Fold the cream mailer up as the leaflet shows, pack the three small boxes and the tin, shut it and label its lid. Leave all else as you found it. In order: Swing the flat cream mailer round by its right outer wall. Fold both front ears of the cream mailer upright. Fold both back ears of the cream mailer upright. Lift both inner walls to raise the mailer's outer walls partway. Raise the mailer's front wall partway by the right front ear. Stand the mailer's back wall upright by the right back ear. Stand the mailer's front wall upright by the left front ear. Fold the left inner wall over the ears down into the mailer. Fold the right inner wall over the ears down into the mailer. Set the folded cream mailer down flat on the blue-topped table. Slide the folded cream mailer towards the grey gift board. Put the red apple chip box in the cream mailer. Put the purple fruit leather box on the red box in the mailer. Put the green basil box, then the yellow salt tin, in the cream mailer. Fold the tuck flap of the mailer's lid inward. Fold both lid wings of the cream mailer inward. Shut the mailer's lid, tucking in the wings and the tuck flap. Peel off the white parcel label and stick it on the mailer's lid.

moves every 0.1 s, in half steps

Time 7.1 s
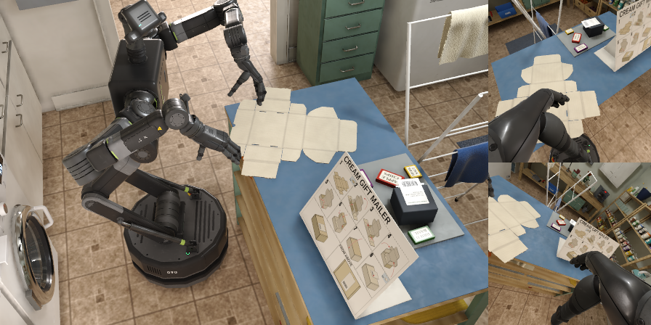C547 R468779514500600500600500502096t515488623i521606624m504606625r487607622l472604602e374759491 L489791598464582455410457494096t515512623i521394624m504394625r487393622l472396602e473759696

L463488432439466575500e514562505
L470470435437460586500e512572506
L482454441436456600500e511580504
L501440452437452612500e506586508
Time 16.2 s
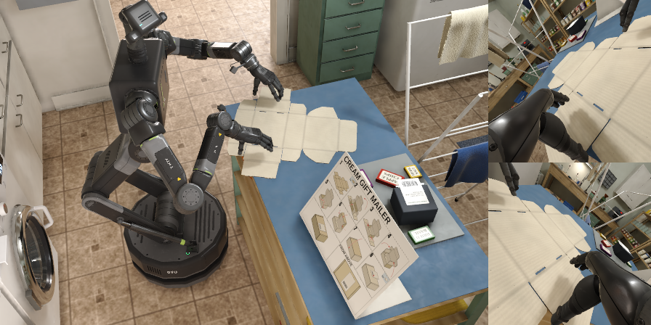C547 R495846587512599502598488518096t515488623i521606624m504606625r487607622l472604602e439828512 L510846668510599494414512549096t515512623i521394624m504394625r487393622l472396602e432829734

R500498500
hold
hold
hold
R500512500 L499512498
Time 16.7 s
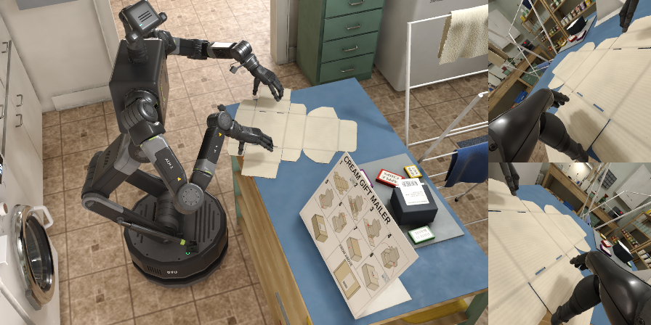C547 R496846587512599502598488518096t515488623i521606624m504606625r487607622l472604602e439828512 L510846667510599494414512549096t515512623i521394624m504394625r487393622l472396602e432829734

R500524500 L499526498
R499530498 L500530500
R500524500 L500522500
R505514504 L504512495
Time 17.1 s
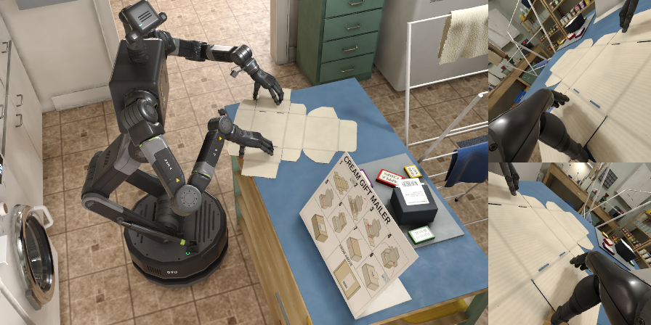C547 R496852587512599502598488518096t515488623i521606624m504606625r487607622l472604602e437830512 L510852667510599494414512549096t515512623i521394624m504394625r487393622l472396602e430831734

R510504507 L505506491502498499500
R520498503502496499500 L508500491502496499500
R526498498500492500500 L508500494500494500500
R535498493500490500500 L509500495500490500500t501498501
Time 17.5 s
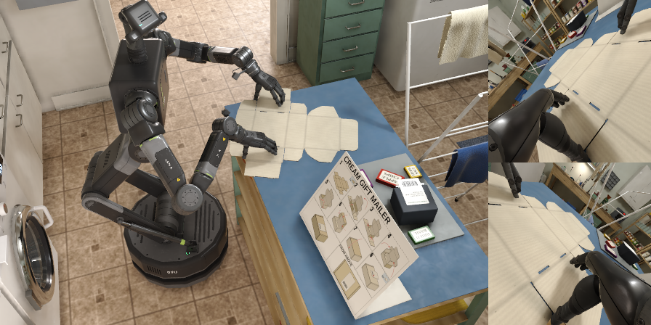C547 R499852588512599503597488521096t515487623i521606624m504606625r487607622l472604602e438829512 L511852666510599495413512548096t514514622i521394624m504394625r487393622l472396602e432832732

R544498494500490500500 L510500497499488498500
R548498493502488499500e514482495 L512498496499488498500t501497501
R548498493502486499500 L514500495500486500500
R547498492499488498500 L514500495500486500500t501497501
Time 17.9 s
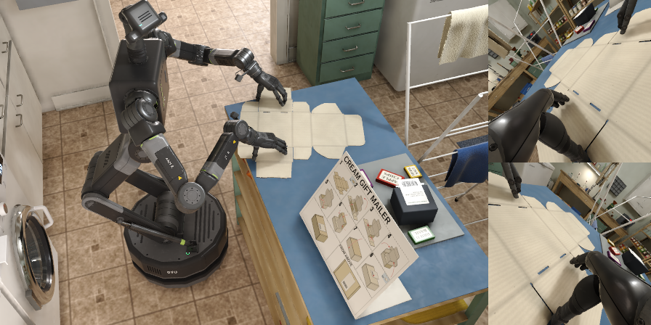C547 R510852586511599504595488530096t515487623i521606624m504606625r487607622l472604602e440826511 L514852665511599496408512538096t515513623i521394624m504394625r487393622l472396602e434833729

R545498493499488498500t500502501 L512500496499488498500t501497501
R539498498500490500500 L509500495499490498500
R532498498502492499500 L508500497502492499500
R517498499 Lt501497501
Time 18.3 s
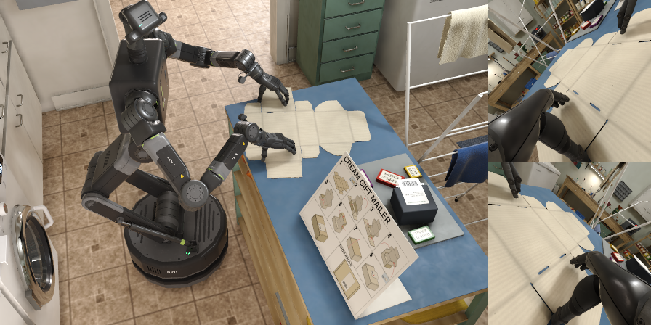C547 R518852585511599504592488536096t515488623i521606624m504606625r487607622l472604602e443824513 L516852664511599497406512532096t515513623i521394624m504394625r487393622l472396602e436835726

hold
R496494495 L495494504
R492488493500496500500 L492488506499502498500t501496501
R488476494498480501500 L488476504500518500500t501497501
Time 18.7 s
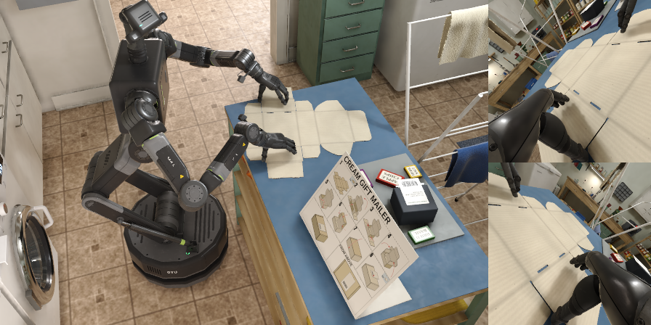C547 R517851584511599505592488539096t515489623i521606624m504606625r487607622l472604602e443824512 L515851665511599496407512534096t516510624i521394624m504394625r487393622l472396602e435834727

R483466498498464501500t500499500 L484466502501536502500t500501500
R475466497497450502500 L476464501501550502500t500503499
R464472500497444502500 L464470500502556503500
R454478500498442504500 L453478498502558503500
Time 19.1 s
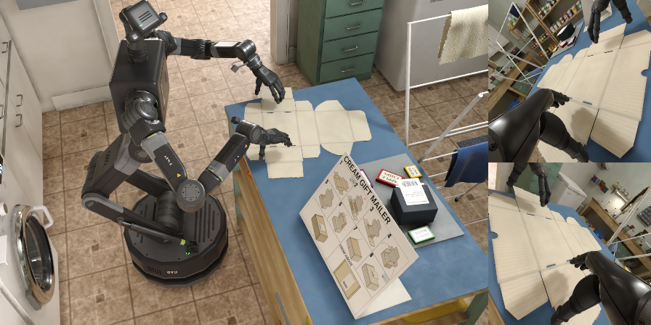C547 R511845584508600506573491568096t515487623i521606624m504606625r487607622l472604602e442817507 L510844665508600495424509564096t516512623i521394624m504394625r487393622l472396602e436828732

R446484499498444504500 L448484497501556504500
R449490499498448504500 L448490497501552504500
R454492500500456503500 L455492497502544503500t499500500
R472494499500474503500 L472496499501528502500
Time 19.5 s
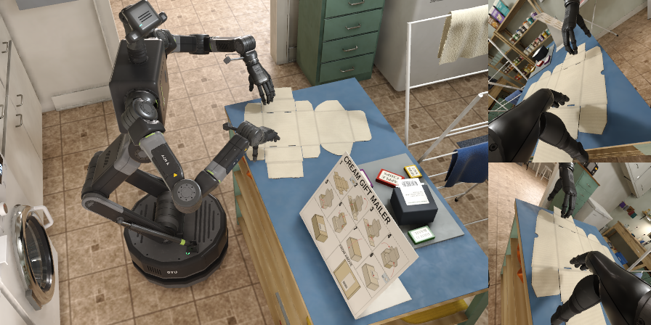C547 R502843584504600507546492589096t515488623i521606624m504606625r487607622l472604602e440813503 L500843664504600495450507586096t515512623i521394624m504394625r487393622l472396602e434824737

R489498499498490501500
hold
hold
R498498501
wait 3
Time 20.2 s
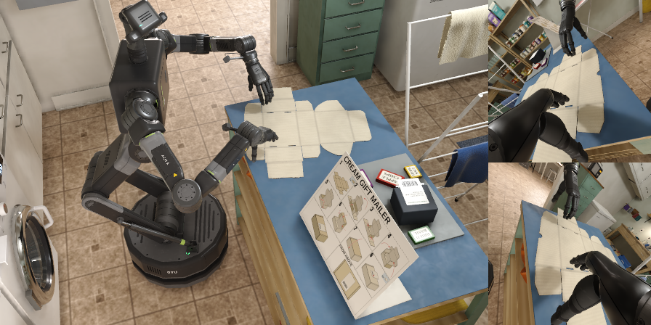C547 R501843584503600506544493589096t515488623i521606624m504606625r487607622l472604602e440813503 L500843664504600494451507587096t515512623i521394624m504394625r487393622l472396602e434824737

R496498501
L497498500
hold
R500498500
hold
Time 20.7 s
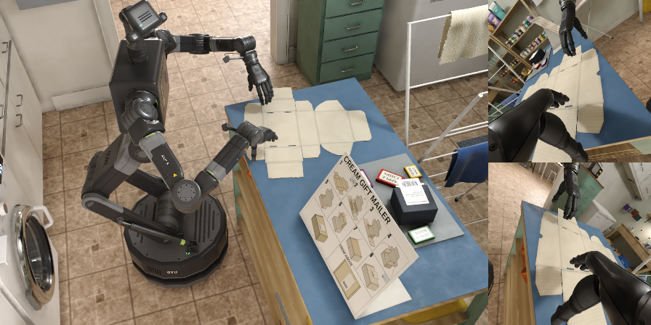C547 R501843584503600506544493589096t515488623i521606624m504606625r487607622l472604602e440813503 L499843664504600494451507587096t515512623i521394624m504394625r487393622l472396602e434824737

Lm500501500
Li498500500m500515500r500508501l500502501
Li496500499m500547485r500538496l502520507
Li495500499m501556465r502563471l505552498
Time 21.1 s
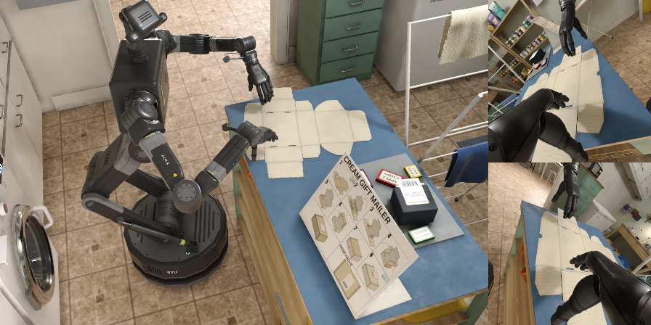C547 R501843584503600506544493589096t515488623i521606624m504606625r487607622l472604602e440813503 L499843664504600494451507587094t515512623i519395624m504413624r487405623l472401605e434824737

Lm502543453r502555450l507563471
Lm502519463r502529451l505543452
Li499496499r501506472l503516462
Ll500499483
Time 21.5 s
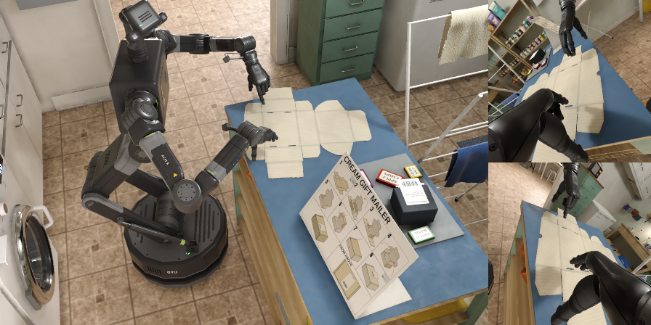C547 R501843584503600506544493589096t515488623i521606624m504606625r487607622l472604602e440813503 L499843664504600494451507587070t515512623i516398625m506456576r489460570l479462565e434824737

Lr501499497l500499496
Lr500500498l500499497
Ri499500500m500491500r500498500 Lr500500498
Ri497500500m500470494r500475500l501490505 Lr500500499
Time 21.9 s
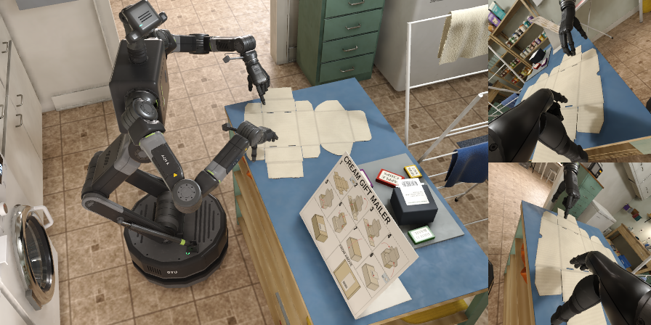C547 R501843584503600506544493589096t515488623i521606624m504605625r487606622l472604602e440813503 L499843664504600494451507587072t515512623i515394624m506457575r490460566l478461561e434824737

Ri495500500m501447474r501445484l504460505
Ri495500500m502448453r502440459l507438484
Rm502469456r502460446l506447458
Rm501490474l503473456
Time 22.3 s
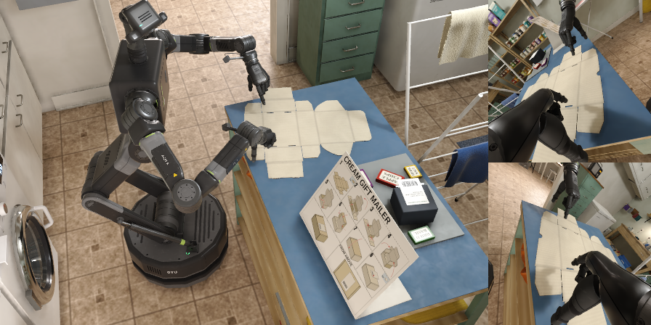C547 R501843584503600506544493589072t515488623i516605624m506545583r489542584l478543589e440813503 L499843664504600494451507587072t515512623i515394624m506457575r490460566l478461560e434824737

Rl500496472
Rm500499498r501500495l500500492
Rt500505501i500496501l501501495 Lt500495502i499505502
Rt500511502i500488502r500500499 Lt500488502i499512502
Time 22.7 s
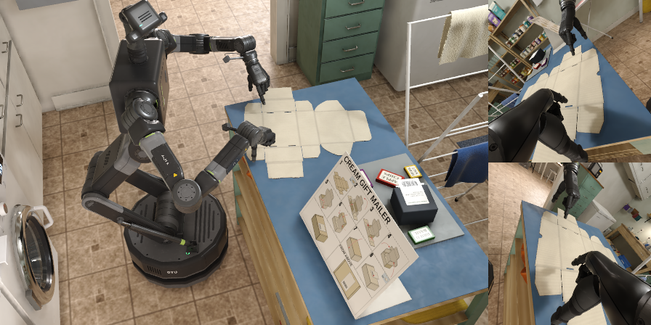C547 R501843584503600506544493589068t515490624i515603624m506543575r490540566l479538561e440813503 L499843664504600494451507587069t515510623i515396624m506457575r490460566l478461560e434824737

Rt500514501i500483498 Lt501485501i500515501
Rt500512499i500486495 Lt500487498i500510500
Rt500510493i500489488 Lt500491493
Rt500511486i501489485 Lt500490487i500505490
